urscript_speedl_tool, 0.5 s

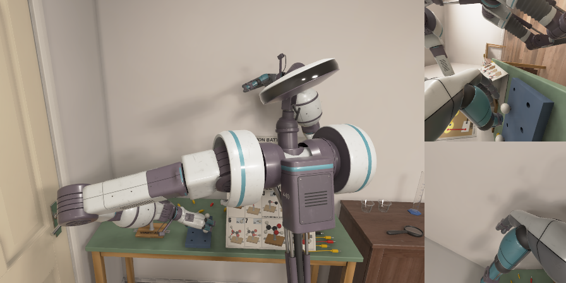R 171 215 1468, -93 38 2, 7 13 99, 119, tips 21 -14 152, 30 130 154, 6 130 155. L -29 850 1229, 36 65 67, -92 14 36, 38, tips 21 -29 153, 34 -87 154, 9 -87 154. Base. Camera 926, 0 32 95, 100 -1 0

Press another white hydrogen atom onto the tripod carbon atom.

speedl(in_tool([0.000, 0.000, 0.000, 0.00, 0.00, 0.00]), a=5) # right
rq_move(0) # right
set_thumb([0.000, 0.000, 0.000]) # right
set_index([0.000, 0.000, 0.000]) # right
set_middle([0.000, 0.000, 0.000]) # right
speedl(in_tool([0.018, 0.003, 0.041, -0.03, -0.01, 0.00]), a=5) # left
rq_move(173) # left
set_thumb([0.000, 0.000, 0.000]) # left
set_index([0.000, 0.000, 0.000]) # left
set_middle([0.000, 0.000, 0.000]) # left
set_base([0.000, 0.000, 0.000])
